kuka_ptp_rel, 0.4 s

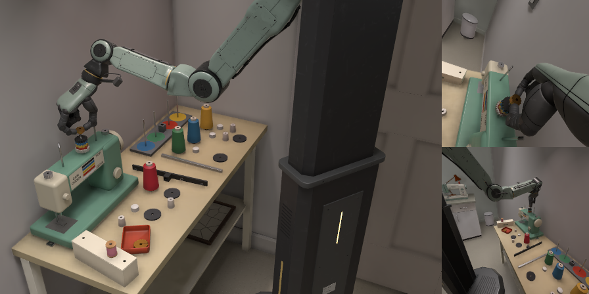R joints -40 30 73 31 -82 -56, 490 487 290, 0 0 -100, -11 99 0, 9, tips 22 36 128, 24 75 131, 8 54 76, -14 51 68. Torso joints 841. Base. Camera -918 764 1102, 74 -41 -54, -48 -88 0

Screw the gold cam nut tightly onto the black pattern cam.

PTP_REL {A1 -0.04, A2 0.04, A3 -1.19, A4 0.07, A5 1.00, A6 -0.56}
GRIP(0.0)
